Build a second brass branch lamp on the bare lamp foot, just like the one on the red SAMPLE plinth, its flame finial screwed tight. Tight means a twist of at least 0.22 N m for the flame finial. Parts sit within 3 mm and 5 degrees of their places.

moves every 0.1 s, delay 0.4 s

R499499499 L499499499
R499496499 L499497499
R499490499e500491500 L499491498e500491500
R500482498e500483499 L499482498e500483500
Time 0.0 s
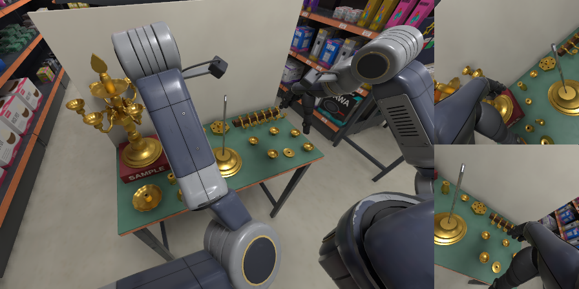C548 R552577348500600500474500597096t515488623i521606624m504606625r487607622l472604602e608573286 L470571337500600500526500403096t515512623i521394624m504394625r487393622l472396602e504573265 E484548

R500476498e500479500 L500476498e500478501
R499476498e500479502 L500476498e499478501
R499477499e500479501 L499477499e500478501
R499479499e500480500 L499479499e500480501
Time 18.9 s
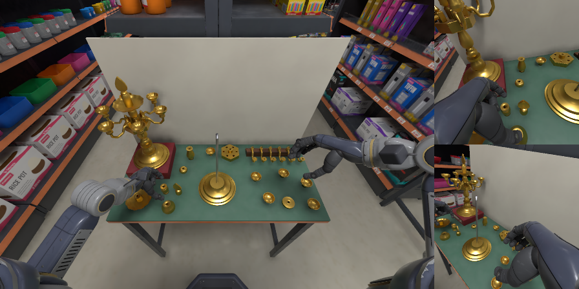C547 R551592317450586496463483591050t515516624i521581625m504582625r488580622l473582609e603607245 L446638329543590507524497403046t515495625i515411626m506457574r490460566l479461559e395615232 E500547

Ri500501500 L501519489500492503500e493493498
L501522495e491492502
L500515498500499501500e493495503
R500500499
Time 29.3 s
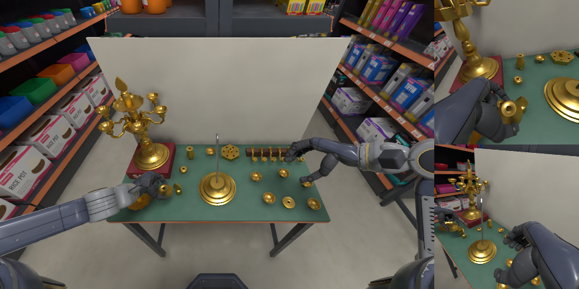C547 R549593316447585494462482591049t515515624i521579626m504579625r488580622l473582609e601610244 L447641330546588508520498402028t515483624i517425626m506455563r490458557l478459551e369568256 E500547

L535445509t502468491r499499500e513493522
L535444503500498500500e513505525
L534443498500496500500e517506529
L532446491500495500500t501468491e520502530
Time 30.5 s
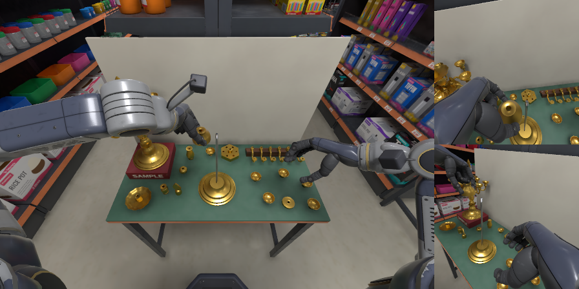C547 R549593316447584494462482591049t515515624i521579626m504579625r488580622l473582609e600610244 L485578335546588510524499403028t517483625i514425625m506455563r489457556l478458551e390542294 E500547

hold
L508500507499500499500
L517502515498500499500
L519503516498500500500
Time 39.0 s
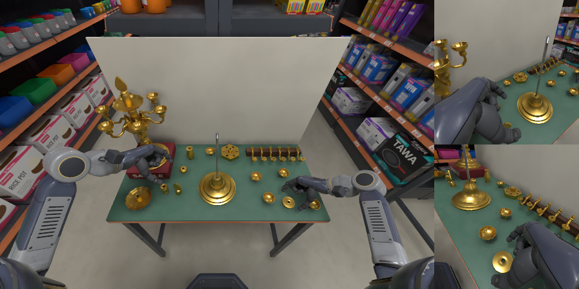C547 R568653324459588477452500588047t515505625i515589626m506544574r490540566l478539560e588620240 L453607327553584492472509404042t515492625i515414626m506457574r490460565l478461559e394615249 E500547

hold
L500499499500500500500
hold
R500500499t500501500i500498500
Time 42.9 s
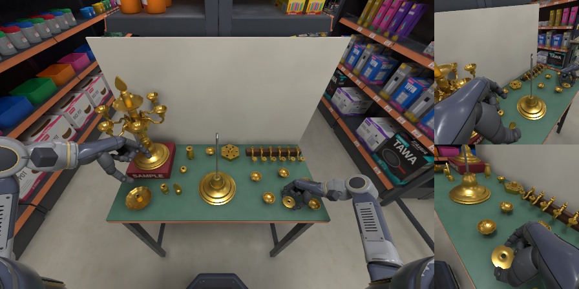C547 R567659325459588477451500587026t515518624i515574625m506544570r490540562l479539556e586622240 L443592319553585493459518411042t515492625i515414626m506457574r490460566l478461559e387608247 E500547

R461450512m500500497r500501498l500501498e512489524
R460448511500501500500e514485529
R460448511e514481534
R460449511m500501498r499501499l500501499e512478540
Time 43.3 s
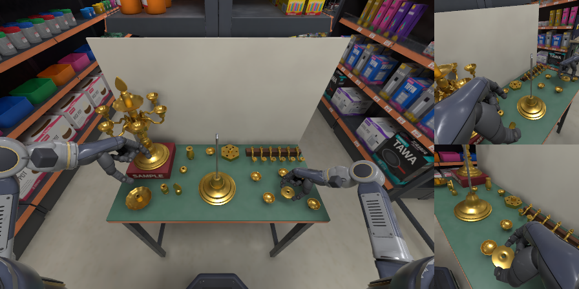C547 R560642327459588478451500587026t516517624i514574625m506544566r490540559l479539554e590619243 L443593319553585493459518411042t515492625i515414626m506457574r490460566l478461559e387609247 E500547

R460449511e508474545
R460449511500500500500e505470547
R460449512r500501499l500501499e500466549
R460449512e495463549
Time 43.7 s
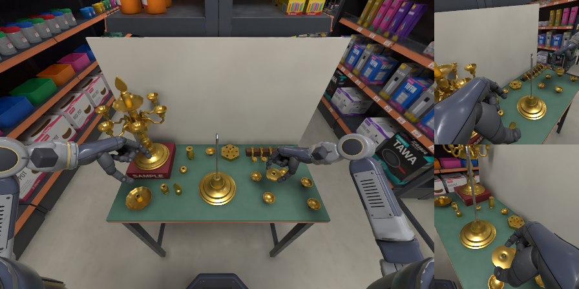C547 R543619333460589478452500588026t516517624i514574625m506544564r490541558l479540552e597612255 L443593319553585493459518411042t515492625i515414626m506457574r490460566l478461559e387609246 E500547

R462451511e490462545
R464454509e486463540
R471463507
R479473505
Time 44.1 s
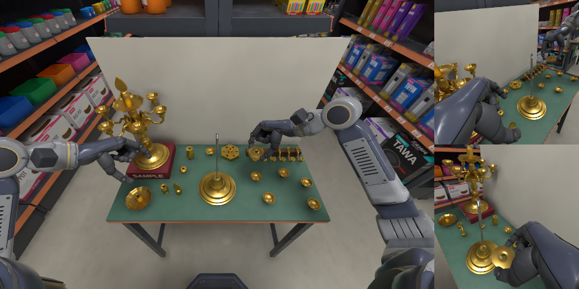C547 R525597339460589477451501587027t516517624i514574625m506545563r490542556l478541551e599599276 L443593319553585493459518411042t515492625i515414626m506457574r490460566l478461559e387608246 E500547

R490485502
R498494500
hold
hold
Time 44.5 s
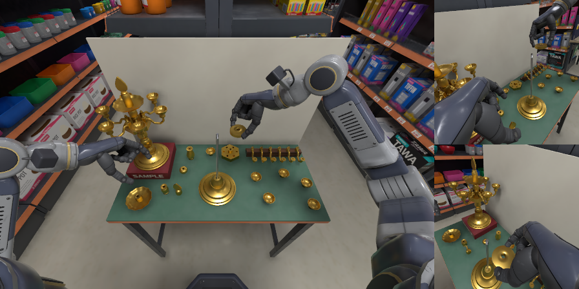C547 R511579343460589477451501587027t516517624i514574625m506545563r490542556l478542551e594583294 L443593319553585493459518411042t515492625i515414626m506457574r490460566l478461559e388609246 E500547

hold
hold
hold
R501500499
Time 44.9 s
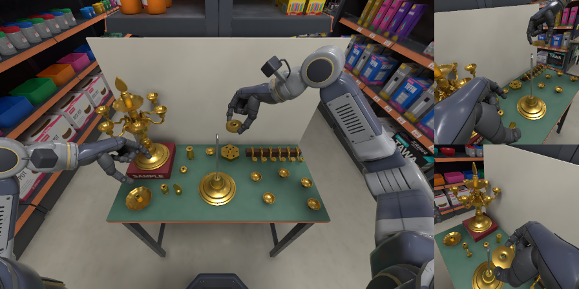C547 R509577344460589477452500588027t516517624i514574625m506545563r490542556l478542551e592580297 L443593319553585493459518411042t515492625i515414626m506457574r490460566l478461559e387609246 E500547

hold
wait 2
R490501497
R479503496
R476504496
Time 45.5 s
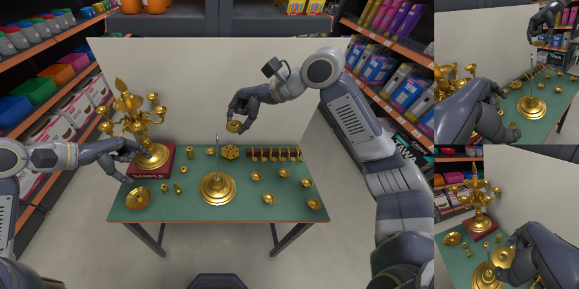C547 R509577344460589477452500588027t516517624i514574625m506545563r490542556l478542551e592580296 L443593319553585493459518411042t515492625i515414626m506457574r490460566l478461559e387609246 E500547

R479503497
R485503497
R491503498
R497505498e501503499
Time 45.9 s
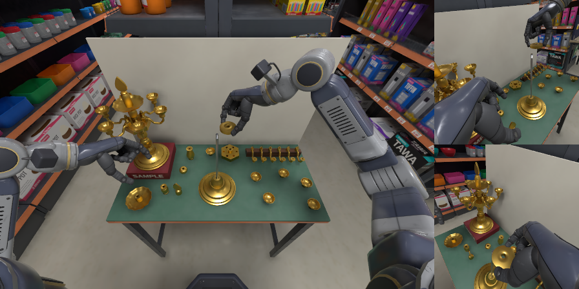C547 R503578343460589477452500588027t516517624i514574625m506545563r490542556l478542551e590580298 L443593319553585493459518411042t515492625i515414626m506457574r490460566l478461559e387609246 E500547

R500507499500500501500e503504497
R501508499
R501507499
R501504499
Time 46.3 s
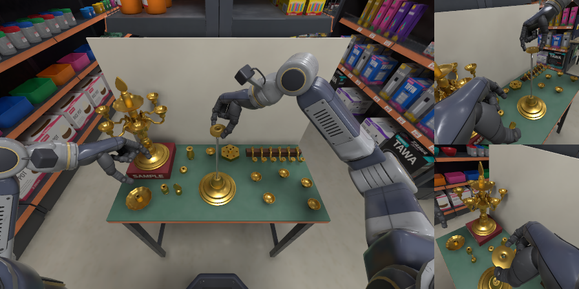C547 R497580343460589477452500588027t516517624i514574625m506545563r490542556l478542551e587581300 L443593319553585493459518411042t515492625i515414626m506457574r490460566l478461559e387609246 E500547

hold
hold
R501508498
R501519498
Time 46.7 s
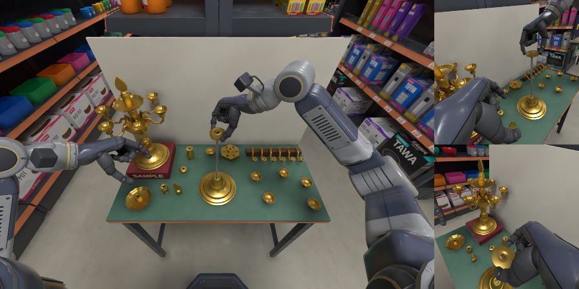C547 R497583343459588477452500587027t516517624i514574625m506545563r490542556l478542551e587583299 L443593319553585493459518411042t515492625i515414626m506457574r490460566l478461559e387609246 E500547

R501530499
R501538499
R501543499e502525483
R501546499e501525481
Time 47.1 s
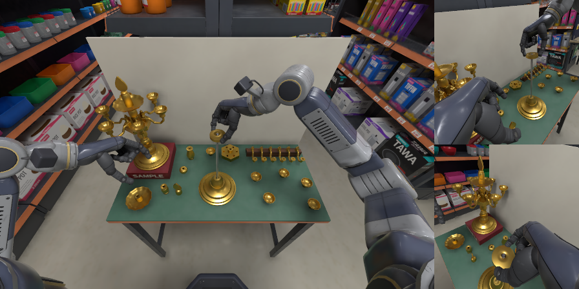C547 R497586343459588477452500588027t516518624i514574625m506545563r490542556l478542551e588584299 L443593319553585493459518411042t515492625i515414626m506457574r490460566l478461559e387609246 E500547

R501548499e499526480
R501548499e497525480
R501547499e496524480
R501547499e495521480
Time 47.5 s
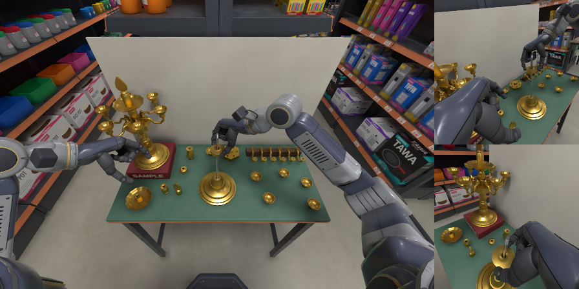C547 R497604343459588477452500587027t516518624i514574625m506545563r490542556l478542551e588594292 L443593319553585493459518411042t515492625i515414626m506457574r490460566l478461559e387608246 E500547

R501543499e495518482
R501537499e495515486
R501527499e496510490
R501517499
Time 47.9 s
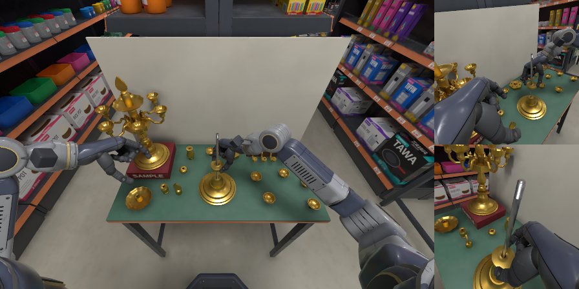C547 R497626343459588477451500587027t516518624i514574625m506545563r490542556l478542551e586605283 L443593319553585493459518411042t515492625i515414626m506457574r490460566l478461559e387608246 E500547

R501508499
hold
R501500499
hold
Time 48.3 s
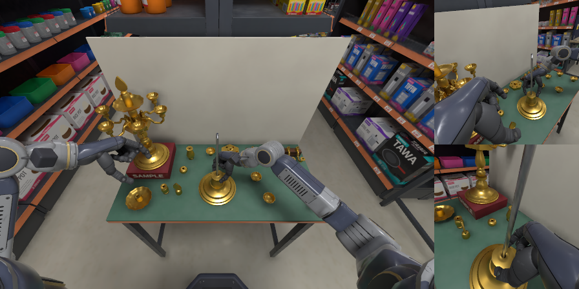C547 R497641343459588477452500587027t516518624i514574625m506545563r490542556l478542551e584612277 L443593319553585493459518411042t515492625i515414626m506457574r490460566l478461559e387609246 E500547

Rt501516497i502484496r500501500
Rt501505499i501495499
R500500499t500499500i500501500r500499500
Rt500498500i500502500r500499500
Rt500497500i500503500
Rt500496500i500504500
Rt499493500i500508500m500499505r500500503l500499504
Rt499495500m500498507r500499503l500499503
Rm500498508r500499507l501498506
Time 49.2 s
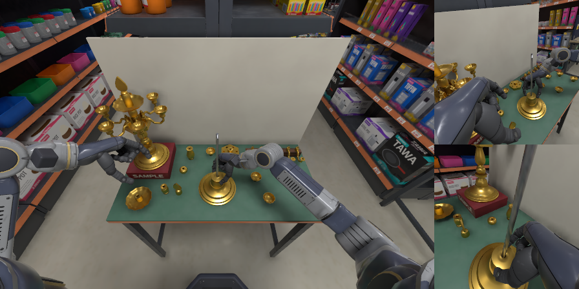C547 R497642343459588477452500588030t516515624i515576625m506545563r490542556l478542551e584613276 L443593319553585493459518411042t515492625i515414626m506457574r490460566l478461559e387609246 E500547

Rm500500506l500499502
Rm500501504l501498503
Rm500501503r500500502l501499503
R502499500t500501500r500500502
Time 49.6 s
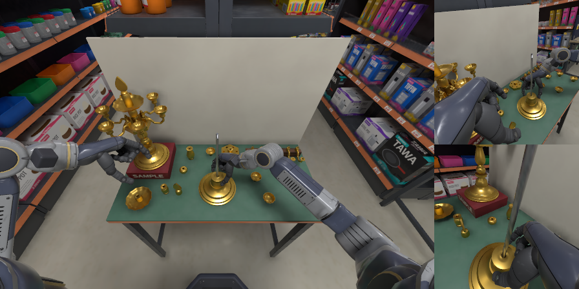C547 R497642343459588477452500588039t516509624i515584625m506543568r490541559l478541554e584613276 L443593319553585493459518411042t515492625i515414626m506457574r490460566l478461559e387609246 E500547

R509497503r500500502
R516495508
R519493510500501500500l500500501
R519489510500502500500
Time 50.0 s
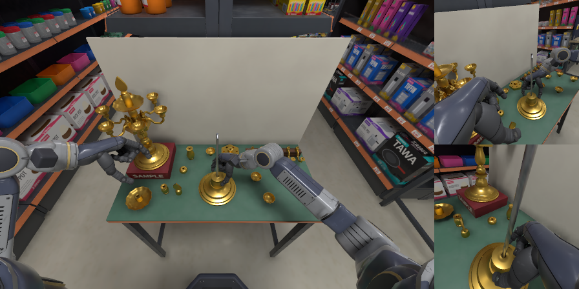C547 R497642343459588477452500587040t515509624i515584625m506543573r490540564l479539558e584613276 L443593319553585493459518411042t515492625i515414626m506457574r490460566l478461559e387609246 E500547

R515481507500504499500
R509471503500506498500e509487509
R501456498499508497500e509480517
R495445494499510496500e505475525
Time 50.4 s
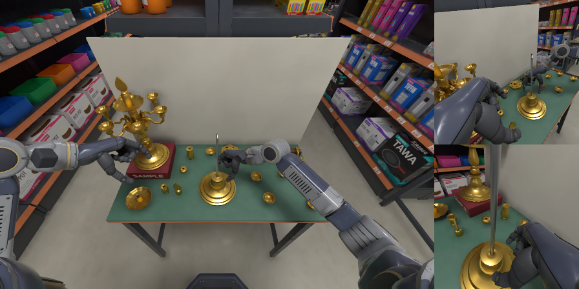C547 R504640347459588478453500588040t515509624i515584625m506543574r490540566l479539559e585612276 L443593319553585493459518411042t515492625i515414626m506457574r490460566l478461559e387609246 E500547

R490439491499511495500e501469531
R488438489498511495500e496462536
R486440489498511495500e490458538
R484445490498511495500e483456538
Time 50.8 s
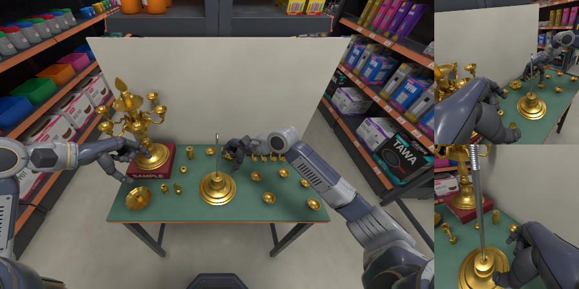C547 R506624348460590481462503592040t515509624i515584625m506543574r490540566l479539560e589606280 L443593319553585493459518411042t515492625i515414626m506457574r490460566l478461559e387609246 E500547

R481457494498511496500e479461533
R479471498499510497500
R475487503499508497500
R471500508499508497500
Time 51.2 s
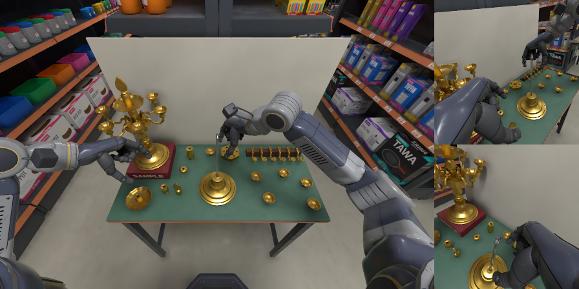C547 R501598344464592486479507598040t515509624i515584625m506543574r490540566l479539560e588591294 L443593319553585493459518411042t515492625i515414626m506457574r490460566l478461559e387609246 E500547

R465516514500510497500
R460529519500511497500e461499512
R461540521500512498500e461504508
R465547522502512499500e464512503
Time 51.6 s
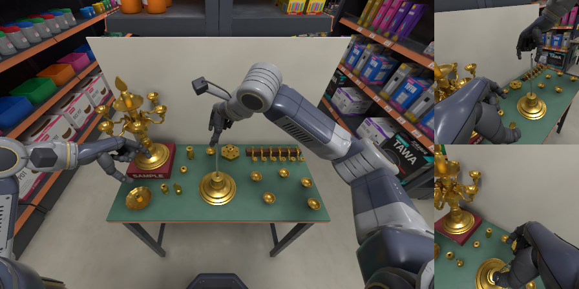C547 R490588345467594489494510599040t515509624i515584625m506543574r490540566l479539560e578576307 L443592319553585493459518411042t515492625i515414626m506457574r490460566l478461559e387608246 E500547

R470552520503512501500e468520498
R475556518503511503500e474523495
R480560515505509506500e483528491
R484562511507506508500e491533487
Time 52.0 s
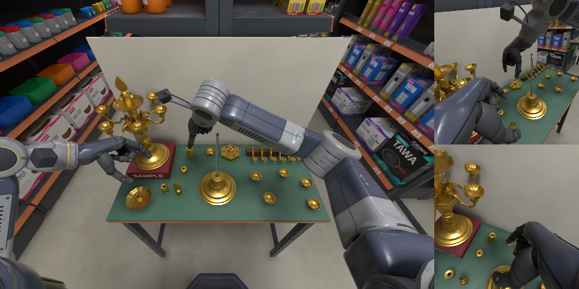C547 R474602354470595493511510599040t515509624i515584625m506543574r490540566l479539560e561575312 L443593319553585493459518411042t515492625i515414626m506457574r490460566l478461559e387608246 E500547

R488561506508503510500e498534484
R492559503508501509500e500533482
R497549501505501506500e499525485
R500536498502501503500e498516490
